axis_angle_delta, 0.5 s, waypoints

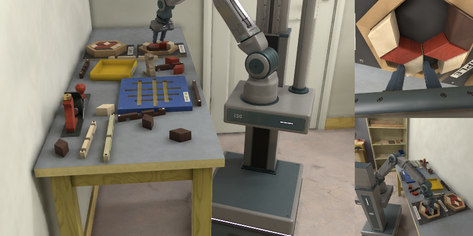R -231 -586 50, -23 -33 -92, 81 -58 0, 34. Base. Camera 1702 238 648, -84 -31 -45, -34 94 -2

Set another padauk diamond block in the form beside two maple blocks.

position: 0.2 0.1 1.3; gripper: 4.5
base: 0.0 0.0 0.0
